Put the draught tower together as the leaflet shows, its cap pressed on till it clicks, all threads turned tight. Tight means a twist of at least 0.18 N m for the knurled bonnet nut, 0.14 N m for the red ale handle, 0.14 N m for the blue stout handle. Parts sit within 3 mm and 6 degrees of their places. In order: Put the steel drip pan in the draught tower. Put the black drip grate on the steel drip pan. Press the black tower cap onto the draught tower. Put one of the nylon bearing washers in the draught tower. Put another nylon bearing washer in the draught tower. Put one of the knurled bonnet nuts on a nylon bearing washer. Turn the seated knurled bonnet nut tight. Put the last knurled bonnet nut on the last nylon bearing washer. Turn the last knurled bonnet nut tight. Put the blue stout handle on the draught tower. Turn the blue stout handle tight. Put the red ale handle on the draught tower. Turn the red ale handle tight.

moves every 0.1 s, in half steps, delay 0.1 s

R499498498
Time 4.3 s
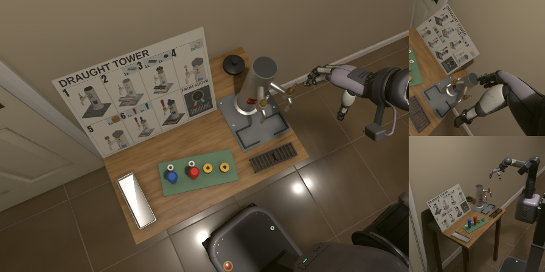C571 R571619314500600500441500580081t513490603i518589604m503590605r489590602e654607295

R497498499
R489496506502502504500
R476494515505502509500
R461490528510504515500
R443484542514506522500
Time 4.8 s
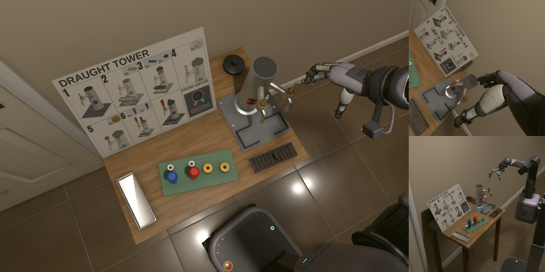C571 R569619316497600501441497581081t513490603i518589604m503590605r489590602e653607295

R425478554518506529500
R408472565522506536500
R393468571527502542500
R380464572530498547500e451492527
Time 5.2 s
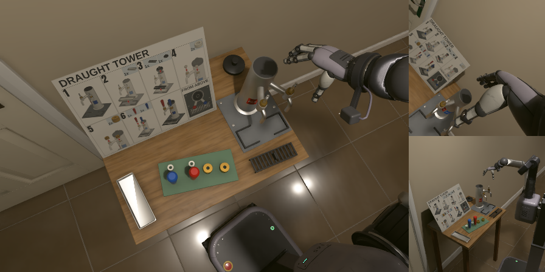C571 R557615325481598512446480582081t513490603i518589604m503590605r489590602e649604297

R368464567534490550500
R356464557535480552500
R346470542536470549500
R338482519536458546500
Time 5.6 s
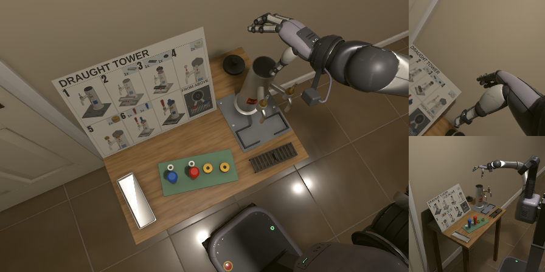C571 R534609337455585526451452573081t513490603i518589604m503590605r489590602e640603301

R334500492533446541500e414512535
R335524459530432534500e409520533
R340540432529422525500e402526530
R351544412534416516500e393528526
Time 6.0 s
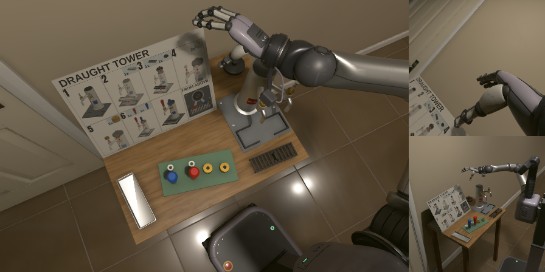C571 R506609336430568522446429546081t513490603i518589604m503590605r489590602e626603306

R362542404541416508500e387530518
R376550405544418497500e381534512
R394570412541424487500e380542505
R412596425535432472500e383548497
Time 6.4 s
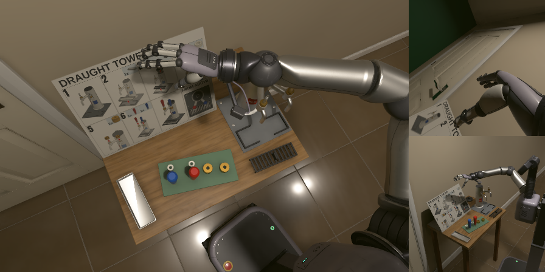C571 R484616321422563501437422501081t513490603i518589604m503590605r489590602e608607309

R430620438531442461500e388552490
R448634453528452451500e396554484
R465644464525462446500e403554480
R482646475521470441500e413552474
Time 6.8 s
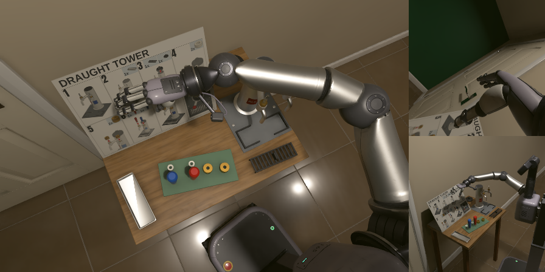C571 R473636311439579490428440466081t513490603i518589604m503590605r489590602e589615308

R496642484518478440500e421554472
R507632492516486441500e434548470
R514618497515492444500e438544470
R519600501514498449500e451538472
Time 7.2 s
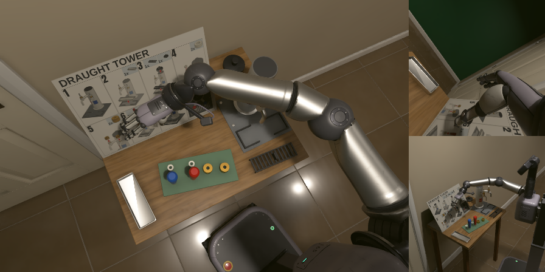C571 R473660308470595493418470451081t513490603i518589604m503590605r489590602e575624304

R522582502512500455500e461534473
R522564502510502463500
R516546500506502474500
R512528501505502484500
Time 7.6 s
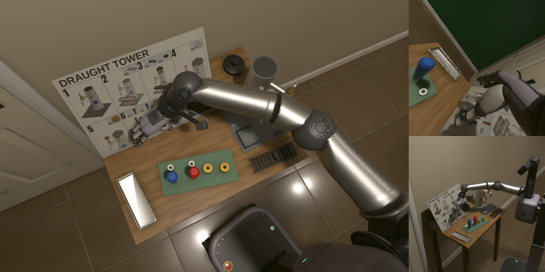C571 R477674309494600498414494450081t513490603i518589604m503590605r489590602e568630300

hold
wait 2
R501498497
hold
hold
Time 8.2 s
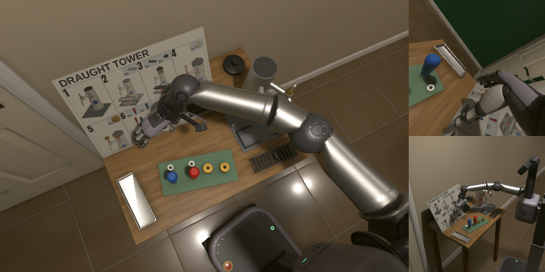C571 R478676309500600500413500450081t513490603i518589604m503590605r489590602e567631299

B498503500
B493512500
B485525500
B478537500
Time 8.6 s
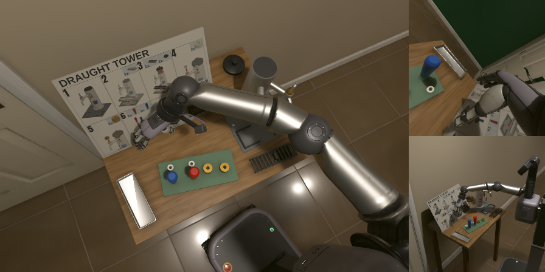C571 R477677307499600500413499450081t513490603i518589604m503590605r489590602e566631297

B472546500
B469552500
B469552500
R500500500499500498500 B472549500
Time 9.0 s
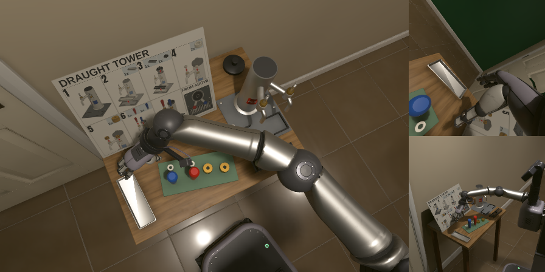C571 R468676285499600500413500450081t513490603i518589604m503590605r489590602e558631277

R501500502 B476541500
B481531500
B489518500
hold
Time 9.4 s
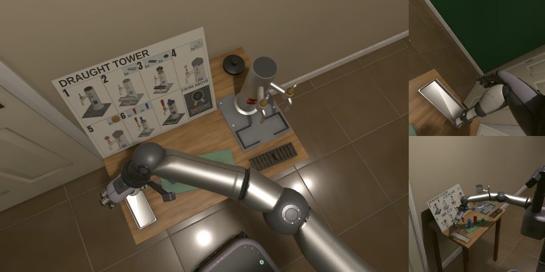C571 R460676268501600500413500450081t513490603i518589604m503590605r489590602e549631258

hold
hold
hold
hold
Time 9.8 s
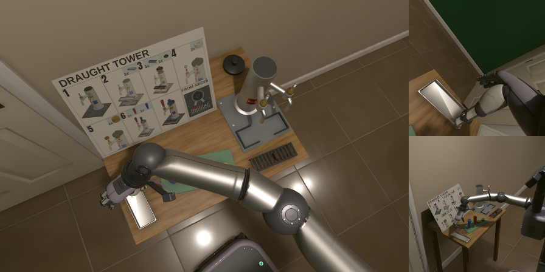C571 R461677268500600500413500450081t513490603i518589604m503590605r489590602e548631256

hold
hold
hold
R501506497e500508500
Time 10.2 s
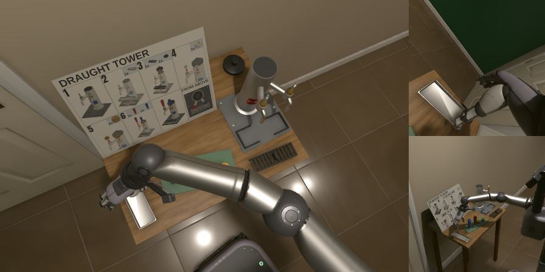C571 R460676268500600500413500450081t513490603i518589604m503590605r489590602e548631256

R501520497e500522500
R501540497e500542500
R499556498e500556500
R499562498e500558500
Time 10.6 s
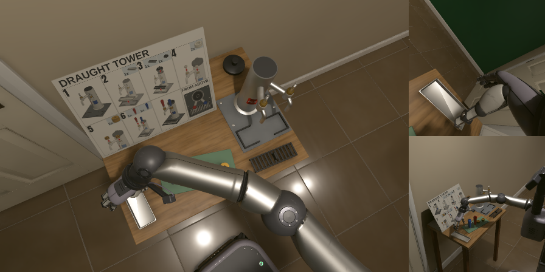C571 R460681268500600500413500450081t513490603i518589604m503590605r489590602e548634256

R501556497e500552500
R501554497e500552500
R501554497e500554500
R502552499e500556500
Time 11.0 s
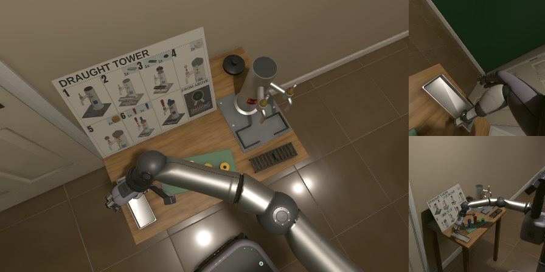C571 R460691268500600500413500450081t513490603i518589604m503590605r489590602e548643256

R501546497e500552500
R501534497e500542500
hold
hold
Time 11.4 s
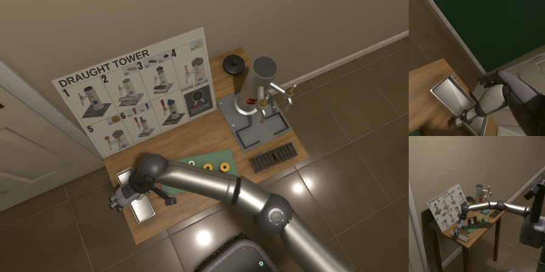C571 R460698268500600500413500450081t513490603i518589604m503590605r489590602e548652256

hold
hold
B502502498
B511508491
B523516482
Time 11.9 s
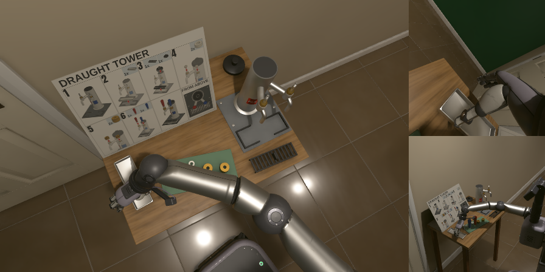C571 R460698268500600500413500450081t513490603i518589604m503590605r489590602e548653256

B530522476
B528521477
B517513485
hold
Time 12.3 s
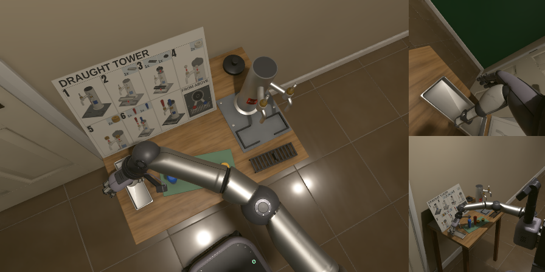C571 R453699279501600500410500456081t513490603i518589604m503590605r489590602e541653262

hold
hold
hold
hold
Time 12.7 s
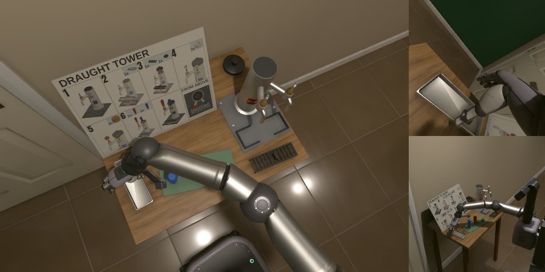C571 R454698280500600500410500456081t513490603i518589604m503590605r489590602e541653263

hold
hold
R506506499500498500500t500501500r500498500
R511514503500494500500t500505501i500497501m500498500r500495500
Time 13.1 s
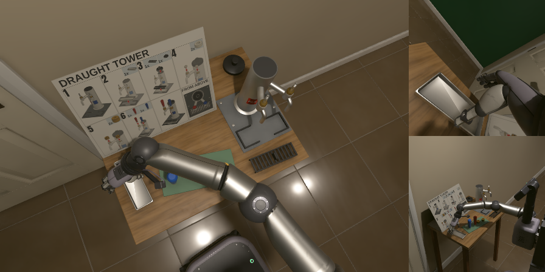C571 R454699280500600500410500456081t513490603i518589604m503590605r489590602e541653263

R516524505500492500500t500503501m500497500r500497500
R519530506501490502500t500507502i500498501m500499500r500497500
R515536503t500511502i500496501m500497500
R512540501t500503500i500499500m500499500
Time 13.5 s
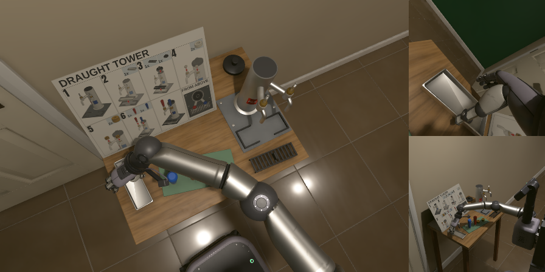C571 R456702281500600500412500453081t513493604i518587605m503588605r490586602e542655264

R506538499500498500500t500506501i500496501m500497500
R504534498t500497499i500502499m500497500r500497500
R502522499t500507499i500494499m500489500r500488500
Rt500507499m500488500r500488500
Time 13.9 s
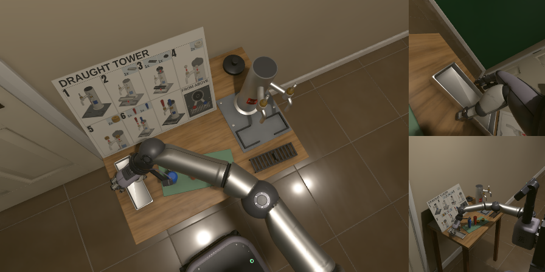C571 R457708281500600500413500451070t513500606i517580607m503585605r490584602e543658265

Rt500508499m500488500r500488500
R499500498t500497500i500494499r500495500
Rt500498500i500497500m500499500r499500500
Rt500508500i500499500r500499500
